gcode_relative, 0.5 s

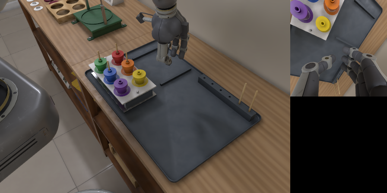R 601 -32 181, 18 2 -98, 97 16 18, 16, tips 0 -20 176, 30 19 178, 0 19 178, -30 18 178. Camera 50 -412 690, 50 47 -73, 63 -77 -6

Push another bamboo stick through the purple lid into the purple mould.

G91 G1 X31.6 Y-115.5 Z-1.0 A0.1 B-0.4 C0.1 S16.0
